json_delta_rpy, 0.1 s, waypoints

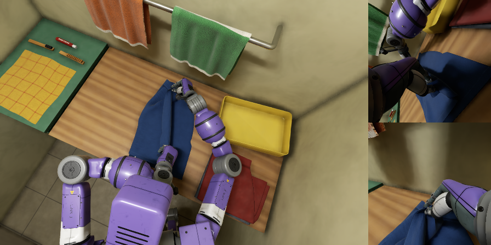R 776 -215 81, 34 55 -76, 90 -43 9, 0, tips 14 37 125, 22 51 126, 2 49 125, -13 47 121. L 441 -119 86, 30 32 -90, -74 68 0, 0, tips 16 -36 125, 22 -51 126, 7 -52 126, -12 -47 122. Base. Camera 278 -135 987, 32 -10 -94, -16 -99 5

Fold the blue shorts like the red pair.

{"right": {"position": {"x": -4.9, "y": -7.6, "z": -8.6}, "rotation": {"roll": 0.1, "pitch": 0.2, "yaw": 0.1}, "thumb": {"thumb_x": 5.8, "thumb_y": 40.0, "thumb_z": -22.4}, "index": {"index_x": -4.3, "index_y": -25.1, "index_z": -12.8}, "middle": {"middle_x": 2.8, "middle_y": -10.1, "middle_z": -5.8}}, "left": {"position": {"x": -7.7, "y": -11.2, "z": -11.9}, "rotation": {"roll": -0.1, "pitch": 0.1, "yaw": -0.1}, "thumb": {"thumb_x": 4.7, "thumb_y": -40.2, "thumb_z": -21.5}, "index": {"index_x": -2.9, "index_y": 24.0, "index_z": -12.1}, "middle": {"middle_x": -2.5, "middle_y": 13.4, "middle_z": -7.2}, "ring": {"ring_x": 0.0, "ring_y": 0.1, "ring_z": 0.0}}, "base": {"forward": 0.7, "left": 0.4, "turn_left": 0.0}}
